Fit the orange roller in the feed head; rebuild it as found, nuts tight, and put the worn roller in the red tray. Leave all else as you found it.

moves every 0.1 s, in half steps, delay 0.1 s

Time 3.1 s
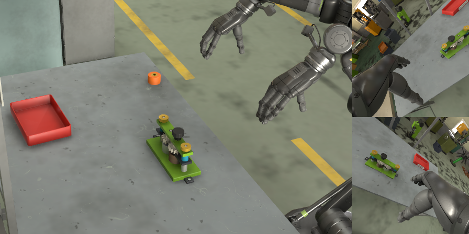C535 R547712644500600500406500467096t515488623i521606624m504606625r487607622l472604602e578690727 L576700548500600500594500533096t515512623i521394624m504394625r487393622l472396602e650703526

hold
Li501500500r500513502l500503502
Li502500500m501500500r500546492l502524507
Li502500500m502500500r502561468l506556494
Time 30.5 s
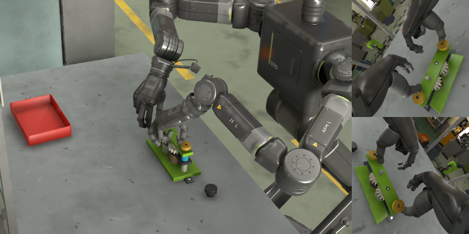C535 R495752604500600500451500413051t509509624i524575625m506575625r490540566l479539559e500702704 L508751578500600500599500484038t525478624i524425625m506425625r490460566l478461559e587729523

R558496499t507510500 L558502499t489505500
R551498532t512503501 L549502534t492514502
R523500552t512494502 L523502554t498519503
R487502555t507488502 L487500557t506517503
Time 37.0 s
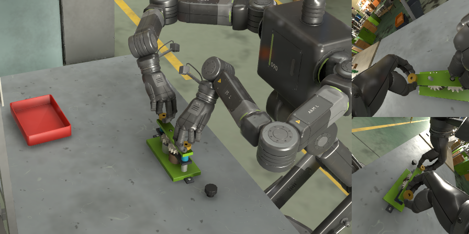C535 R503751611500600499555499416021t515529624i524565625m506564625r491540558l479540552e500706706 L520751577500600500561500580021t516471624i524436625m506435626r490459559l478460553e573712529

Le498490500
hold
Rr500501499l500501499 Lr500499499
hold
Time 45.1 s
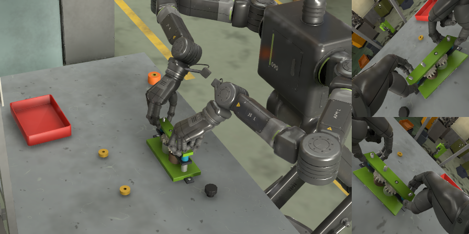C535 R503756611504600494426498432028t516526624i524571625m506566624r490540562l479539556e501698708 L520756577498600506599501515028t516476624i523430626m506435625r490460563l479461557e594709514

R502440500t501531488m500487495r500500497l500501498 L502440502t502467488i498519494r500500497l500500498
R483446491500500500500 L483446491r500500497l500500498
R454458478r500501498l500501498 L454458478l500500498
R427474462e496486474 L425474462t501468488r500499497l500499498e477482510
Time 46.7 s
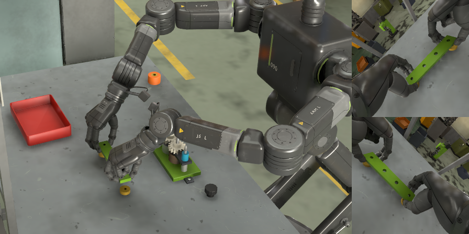C535 R461767591504600494426499433027t516525624i523570625m506565624r490543555l478542551e498705686 L477767556498600507599501515027t516476624i523431626m505436625r490457556l478458551e576714526

L504514502e498508504
R502500502
hold
L502496500t499468488
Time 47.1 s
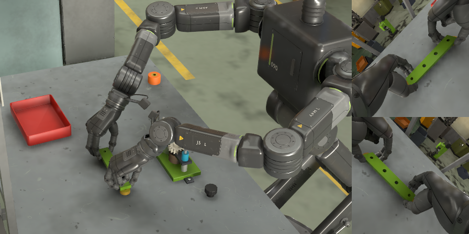C535 R461771591503600493426498433027t516525624i523570625m506565624r490543555l478542551e498707685 L477772556497600507599502515027t516476624i523431626m505436625r490457556l478458551e576716527

Rt499531488m500488495 L502496500500502500500
R502496502500498500500
Rt499516496i499491498m500494498 L502496500500500500500t499483496i499510498m500507498
Rt501500500i500499500m499500500 Lt501500500i500501500m500501500
Rt500499500i500501500m499501500 Lt500501500i500499500m500499500
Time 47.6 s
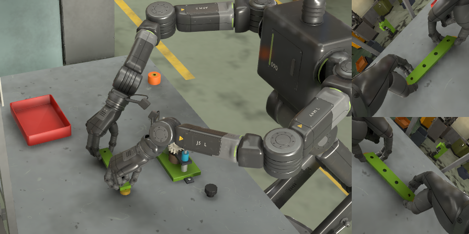C535 R461772591504600493426498432028t516525624i524570625m507566625r490543555l478542551e498707685 L477772556497600507599502515028t516476624i523431626m505436625r490457556l478458551e576716527

Rt500499500i500501500m500501500 L502496502t500501500i500498500m500498500
R502494500t499499500i500502500m500502500 L502496502t500501500i500498500
Rt499498500i500502500m500503500 L502494502t500502500i500497500m500497500
R502482500t499491500i500508500m500509500r500498504l500499503 L504482502t499507500i500493500m500490500r500502503l500502502
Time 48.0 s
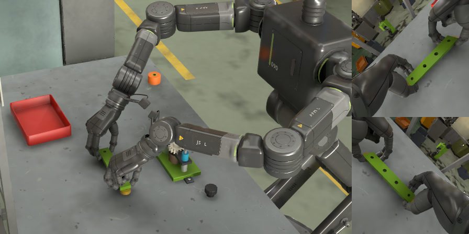C535 R461771591504600493427498432033t516522624i524573626m506568625r490543555l478542551e498707685 L477771556497600507599502515033t516479624i523428626m505433626r490457556l478458551e576716527

R502458502t499492500m500509500 L504458502m501489500r500503504l500501503
R508430503t500495500i500504500m500507500r500498507l501498506 L508430503t499504500r500502507l501502505
R517410509t500499500i500499500 L515408507l500501504
R534404517l500500503e498450526 L534404517500502500500r500501503l500500503e512452481
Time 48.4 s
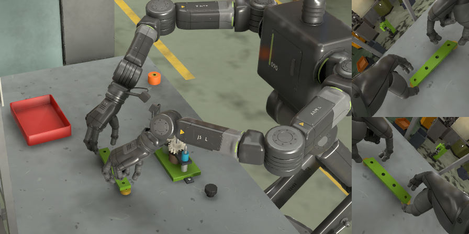C535 R461764591503600493427498432049t515515624i524580626m506577625r490541560l478540554e498704687 L478764557497600507599502515048t515485624i523421626m506423626r490460560l478460555e577713526

R555410527502498502500r500500502l500500502e501448536 L555412527498504500500r500500502l500500502
R575432536504494502500r500500502l500500502e504458544 L573432536496506498500r500500502
R588454541504490502500r500500502e506470548 L586454543496510498500r500500502
R594478546506488501500 L594476548496512496500l501500501
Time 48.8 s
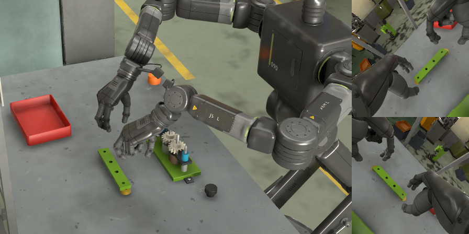C535 R471747596502600494428498431048t515515624i524578626m506578625r490541564l478540558e498694694 L488747561497600505599502513049t515485624i523421626m506422626r490460564l478460558e581703521

R598490548506490501500r500500501 L597490550496510496500r500500501
R600498548504490502500 L599498550496510496500
R600502548504490502500e507492536 L599502550496510496500l500501501
R584522541504492502500 L584520543496508498500
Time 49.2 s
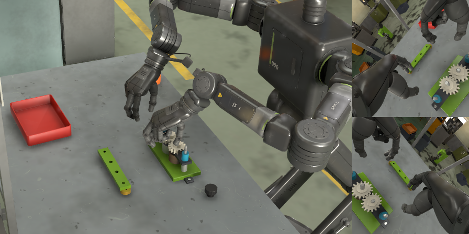C535 R491744605501600498433499426048t515515624i524578626m506578625r490541566l478540559e500692704 L507744571499600502600501505049t515485624i523421626m506422626r490460566l479460559e589702516

R559554529504494502500 L559552531498506498500
R531570515 L529570516e510532497
R512566505 L511568507e506532499
R504542502 L504544502e502520502
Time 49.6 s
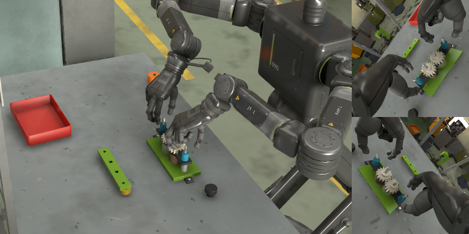C535 R503753611499600500436499423048t515515624i524578626m506578625r490541566l478540559e500695707 L520752577500600500600500501049t515485624i523421626m506422626r490460566l479461560e593706514

R502518500 L502518502
hold
hold
R502498502
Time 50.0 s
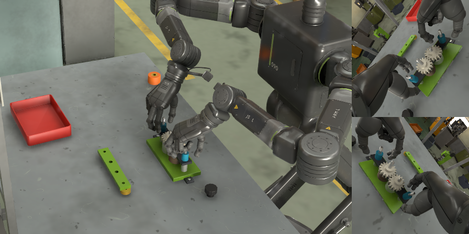C535 R504758611500600500436500423048t515515624i524578626m506578625r490541566l478540559e500698707 L520758577500600500600500501049t515485624i523421626m506422626r490460566l479461560e593709514

Rt500503500i500497500m500498500 Lt500497500i501504500m500503500
R500502502t500509500i500491500m500492500 L500502500t500491500i501510500m500509500
R500504500t500512500i500488500m500489500 L502504500t500488500i500513500m500512500
Rt500512500i500487500m500489500 L502504502t500489500i500515500m500513500
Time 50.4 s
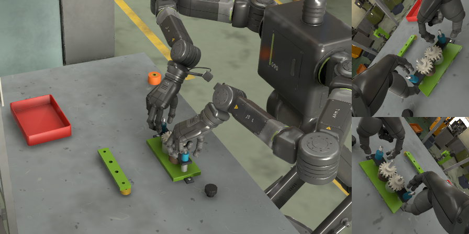C535 R504759611500600500436500423037t515520625i524572626m506573625r490541566l478540559e500699707 L520759577500600500600500501037t515480625i524428626m506428626r490460566l479461560e593709514

Rt500511500i500487500m500489500 Lt500489500m500513500
R502498502t500510500i500494500m500490500 Lt500490500i500508499m500506500
Rt500504500i500495499m500495500 L502498500t500496500m500505499
Rt500501499m501500500 Lt500497499i499504499
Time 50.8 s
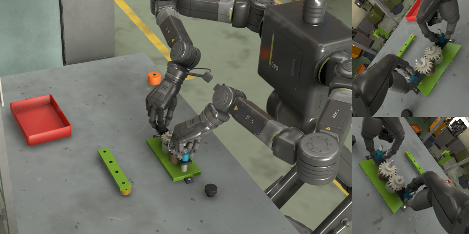C535 R504759611500600500436500423013t515532625i524560626m506561626r490541566l478540559e500699707 L520759577500600500600500501014t515468625i524440626m506439626r490460566l479461560e593709514

Rt501508497i499493498m500497498r500500499 Lt501490496i499507498m500507497r500500498l500499498
Rt502516494i498490497m500493496r500500497l501500498 Lt501485495i498509497m500509496r500500497l501500497
Rt502518494i498490497m499492496 Lr500500497l501499497
Rt501514496i498492498m500494498r500500497l501500497 Lt501485495i498509497r500500497l501499497
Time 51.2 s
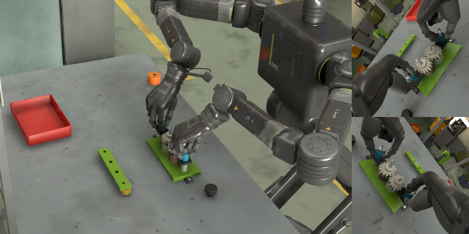C535 R504759611500600500436500423011t515533624i524558626m506560625r490541564l479540558e500699707 L520759577500600500600500501011t515468624i524442626m507441626r490460564l479461557e593709514

R502492500t501513496i498491497r500500497 L502494502t502485495r500500497
R502470500l500500498 L502472502m499509496r500500497l500500498
R502446502r500500497l500500498 L502444502r500500497l500500498
R502426502e503456508 L502426500
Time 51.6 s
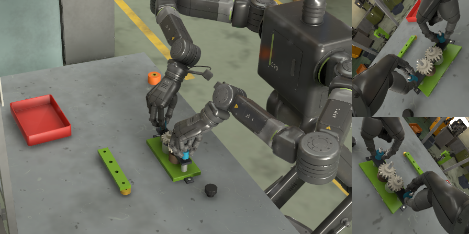C535 R504756611500600500436500423011t515533624i524558626m507560625r490540561l479540555e500698707 L520756577500600500600500501011t515467624i524442626m506441625r490460560l479460554e593709514

R497422506t502514495m499494497r500501497l500501498 L503422494r500499497l500499498
R472436524 L503438464e525464488
R446462547r500501498l500501498 L504460427
R431504560500500498500t502515495l500501498 L504502407m500508497r499499499l500499499
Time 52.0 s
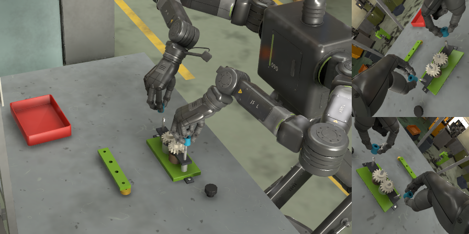C535 R500742615499600500436500423010t515533624i524558626m506559625r490541558l479541553e502690710 L520743572500600500600500501011t515467624i524442626m506442625r490459557l479459552e595701513

R429542560i498491496r499501498 L504540407
R442576549t503516495i498490496m500493497 L504576423t502484495r500499499
R463596533t503519494i498489496m500492497r500501499e510540525 L504596448m499509496r500498499l500500499
R482604520t503519493r500501500e503538506 L504606474t502482494i498510496m499510495
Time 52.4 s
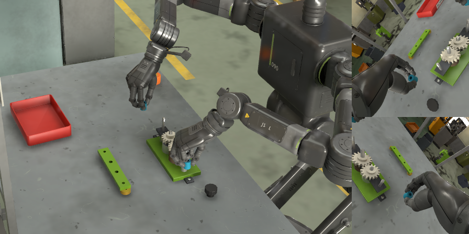C535 R487753626501600500437500423010t515533624i524558625m506559624r490542556l478542551e506695723 L521753555500600500600500501011t515467624i524442626m507441626r490458556l478458551e608705508

R493598509m500492496 L503598490t502484495i498509497m499509496
R500578504 L502580498t502485495i498508497m500508496
R502548502 L500548500
R502524502 L502524502m500507497
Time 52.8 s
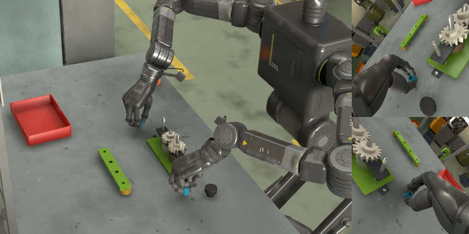C535 R485771627501600500437500423010t515534624i525558626m506560625r490543556l478542551e506703723 L520771553500600500600500501010t515468624i524442626m506442625r490457556l478458551e610713509

hold
Lt502484495m499508497
Lm500507497
Ri497488495 Lt502485495
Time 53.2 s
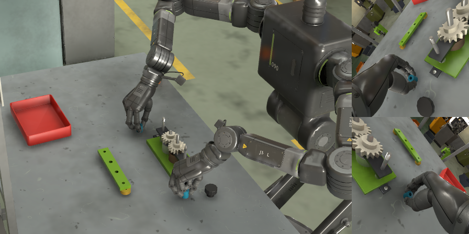C535 R485773627500600500437500423010t515534624i525558626m506559624r490543556l478542551e506705723 L521773553500600500600500501010t515468624i524443625m506442625r490457556l478458551e610715509

Rt501509497i498494498m500496498 Lt501492498i499504499m500504499
R502498500t500501500i500501500m500500501 L502498500t499500500i500501500m499500500
R502496500t500499500m500501500 L502496500t500501500i500499500m500499500
Rt500499500i500502500m500502500 Lt500501500i500498500m500498500
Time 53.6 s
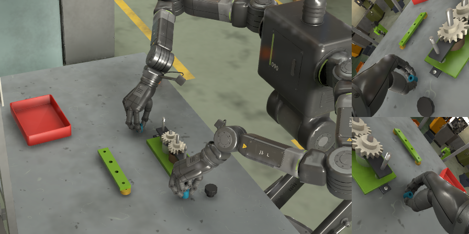C535 R485773627500600500436500423012t515532624i525559626m506560625r490543556l478542551e506705723 L521773553500600500600500501013t515469624i524442626m506441626r490457556l478458551e610715509

Rt500499500i500502500m500502500 Lt500501500i500498500m500498500
Rt500498500i500503500m500503500 Lt500502500i500497500m500497500
Rt500492500i500511500m500509500r500499502l500499501 Lt500508500i500490500m500490500r500502504l500501503
R502496502t500491500i499511500m500509500r500498506l501498505 L502496502t500509500i500489500m500489500r500501504
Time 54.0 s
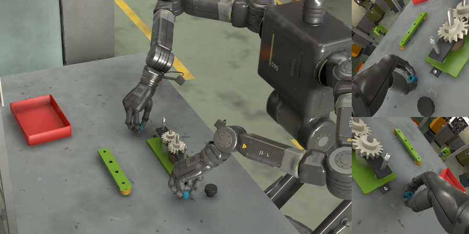C535 R485773627500600500437500423017t515530624i525562626m506563625r490543556l478541551e506705723 L521773553500600500600500501018t515471624i524439626m506438626r490457556l478458551e611715509

R502480502t500494500i499507499r500500505l500499504 L502482502t500505500r500502507l501502506e498486498
R502452502r500499503l500499503 L502458502r500500504l501501503
R502422502r500500502l500500502 L501430506r500499503l500500503
R504396502r500500502 L499406514r500500502l500500502
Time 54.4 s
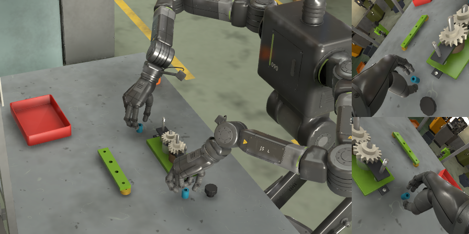C535 R485767627500600500436500423033t515523624i524571625m506571625r490541562l478540556e506703724 L521768553500600500600500501035t515478624i524429626m506428626r490459563l478460556e610712509

R512386503r500500502l501500502e507448511 L497402532r500500502
R523386506r500500502e509446511 L493408555
R531416509r500500502l500500502 L486428575r500501501l501500501
R533468511r500500502 L484452594r500501501
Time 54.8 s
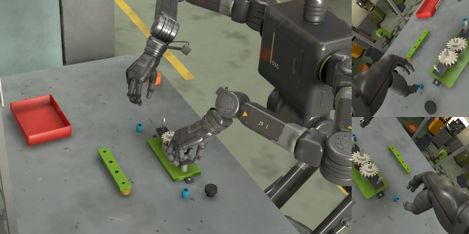C535 R488744628500600500437499423034t514523624i524571625m506571625r490541564l479539558e508693726 L519749561500600500600500501035t515478624i524428626m506428626r490459565l478460558e606704509

R527502508r500499501l500500501 L483472604
Rr500499501 L481486608l500501501e409492540
R504502502 L484514594r500500501e419502541
Re500500498 L490546569
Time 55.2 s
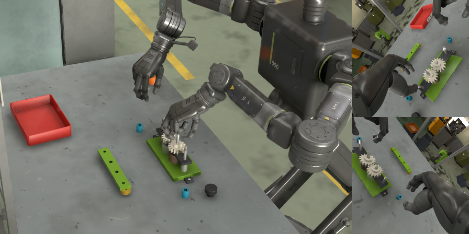C535 R492744629500600500436500423034t514523624i524571625m506571625r490540566l478539559e509692728 L516744582500600500600500501035t515478624i524428626m506428626r490460565l479461559e589702516

L495560539
L501560516
L504544504
hold
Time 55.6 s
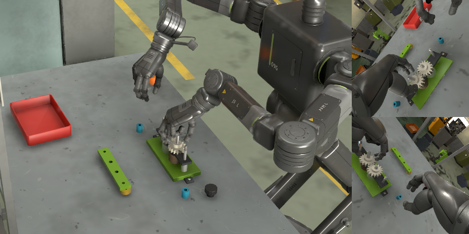C535 R492744630500600500437500423034t514523624i524571625m506571625r490540566l478539559e509692728 L515756589500600500600500501035t515478624i524428626m506428626r490460566l479461560e581707521

hold
R502498500
L502498498
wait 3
R504498498 L504500498
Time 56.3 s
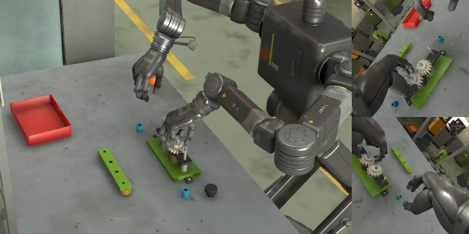C535 R492744629500600500437500423034t514523624i524571625m506571625r490540566l478539559e509692728 L514757589500600500600500501035t515478624i524428626m506428626r490460566l479461560e581709521

hold
L502498498
hold
hold
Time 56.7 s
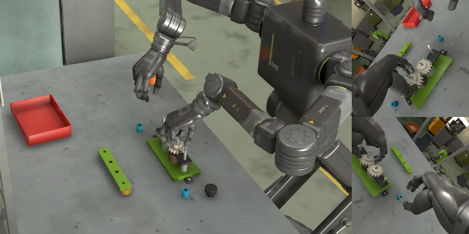C535 R492744629500600500437500423034t514523624i524571625m506571625r490540566l478539559e509692728 L515758589500600500600500501035t515478624i524428626m506428626r490460566l479461560e582709521

L502500502t500497500i500505500m500504500
L502502502t500491500i500510500m500510500
Lt500488500i500513500m501513500
Lt500490500i499507499m501507499
Lt500499499i499503499m500502499
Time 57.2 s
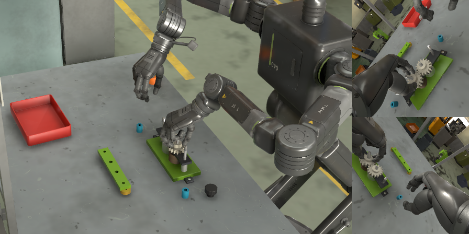C535 R492744629500600500437500423034t514523624i524571625m506571625r490540566l478539559e509692728 L514758589500600500600500501020t515471625i524437626m506436626r490460566l479461560e581709521

Lt501489496i498506498m499506497r500500498l500499499
Lt503479492i498511496m499511495r500500497l501500497
L504494500t503473490i498514495m499514494r500500497l501499497
L504472500i498514495r500500497
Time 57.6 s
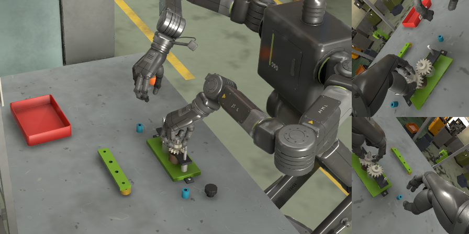C535 R492744629500600500437500423034t514523624i524571625m506571625r490540566l478539559e509692727 L514758589500600500600500501017t515470624i524438626m506437626r490460565l479461558e581709521

L502448500t503474490i497515495r500500497l501500498
L502428500r500500497l500500498
R506496497 L500422496500502500500r500500497l500500498
R516496479 L486430479500506500500e507458493
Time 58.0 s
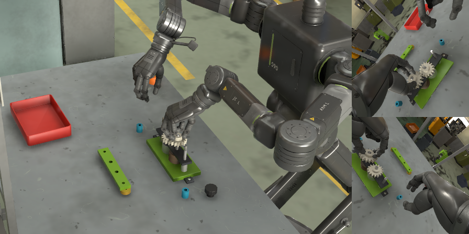C535 R492744629500600500437500423034t514523624i524571625m506571625r490540566l478539559e509692728 L515749589500600500600500501016t515469624i524438626m505438625r490460561l479461555e581705521

R530498453 L470448458500512500500r500499497l500499498
R544498426 L452476434500520500500
R553498411e466486403 L441504419500526500500
R556498403e469486392 L439534417500528500500r499499498l500499498
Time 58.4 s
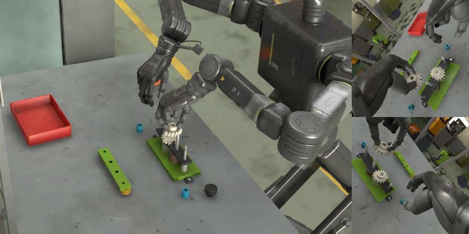C535 R497744621500600500437500423034t514523624i524571625m506571625r490540566l478539559e504692719 L508739582500600500600500492016t515469624i524438626m505438625r490459558l479459553e584699519

R556504407e477492390 L446554426500528502500
R546530428e484512407 L459578443500518502500
R532556453e490530435 L473594462
R516564481e495538464 L487600483
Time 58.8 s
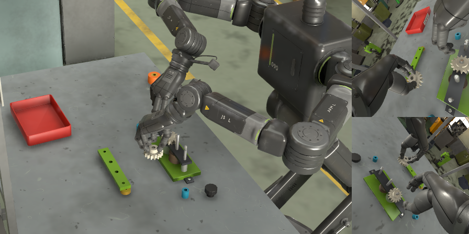C535 R508746602500600500437500423034t514523624i524571625m506571625r490540566l478539559e499690697 L497750566500600500597500475016t515469624i524438626m505438625r490458556l478458551e586706518

R506552496 L494592497
R502532504 L500576502
L502548502
L502522502t502475490i497516494r500499500
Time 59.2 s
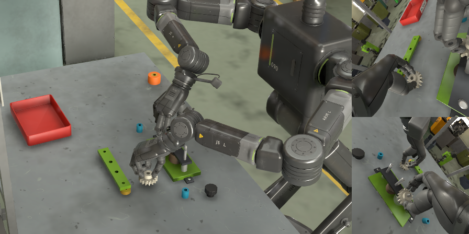C535 R509757599500600500436500423034t514523624i524571625m506571625r490540566l478539559e498697693 L494769564500600500597500475016t515469624i524438626m505438625r490458556l478458551e586715519

hold
hold
hold
hold
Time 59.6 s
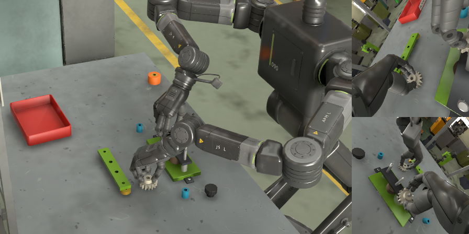C535 R510757600500600500437500423034t514523624i524571625m506571625r490540566l478539559e498697693 L494772564500600500597500475016t514469624i524439626m505439625r490457556l478458551e586717519

hold
R500498502
hold
R500498502
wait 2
R500500502t501505500i500496500m500495500 Lt501487496i499508497m501506497
R500502502t501510500i500491500m500490500 L502498500t501500500i500501500m500501500
Rt500511500i500490500m500489500 Lt500501500i500499500m500499500
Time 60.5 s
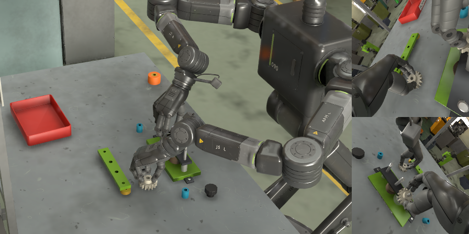C535 R509757600500600500437500423032t515524624i524570625m506570625r490540566l478539559e498697693 L494772564500600500597500475016t514470624i524439626m505438625r490457556l478458551e586717519

R502500500t500506500m500496500 Lt500501500i499498500m499498500
Rt501505498i499500499m500500499r500500499 L502496502t500501500i500497500m500498500
Rt502516494i498496498m500495497r500500497l501500498 L502494502t500502500i500497500m500497500
Rt503524490i498490496m500490495 L502482502t500507500i500490500m500491500r500500503l500500502
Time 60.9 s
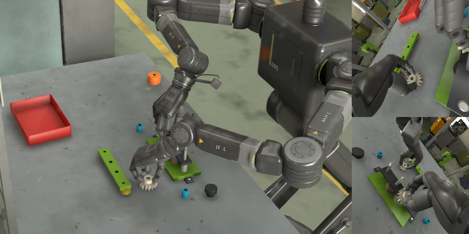C535 R509758600500600500437500423019t515530625i524564625m506564625r490540566l478539559e498697693 L495772564500600500597500475021t514472624i524437626m505436626r490457556l478458551e586717519

R502494502r500500497l501500497 L502466502t501512500i499486500m501487500r500501504l500501503
R502474500t503523491i498487496m499488495r500500497 L502446502m501489500r500502507l501502506e499470494
R502450500r500500497l500500498 L508432503
R500432500t503523492r500500497l500500498 L523414510r500499503l500500503
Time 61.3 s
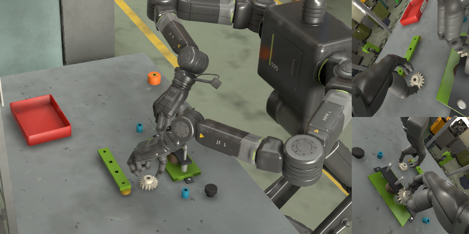C535 R509756600500600500436500423017t515532623i524565625m506563624r490540562l479539556e498697693 L495766564500600500597500475044t515483624i523423626m506424626r490459561l478460555e586714519

R492426501m500489496r500500497l500501498 L538406521500498500500r500500502l500500502
R466438501500492502500e506466518 L548420526502486500500r500500502l500500502
R436456501500484500500r500501498l500501498e505482532 L553444528506472501500
R410484502500478500500e503502534 L559468531508462501500r500501501
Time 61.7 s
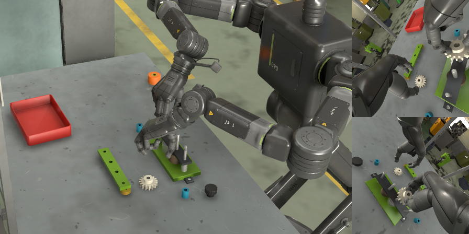C535 R507743600500600500438500422016t515532624i523565625m506562625r490540559l479540554e499689695 L501749567500600500598501479048t515485624i523422626m506422626r490459565l478460558e589706516

R400506503500474500500e502514524 L565482535508460501500r500501501
R406532502500472500500t502523491r499501499l500501498 L571498538506462499500
R416552501498476502500 L569516536506466499500
R440580503500486502500 L546560524504480500500
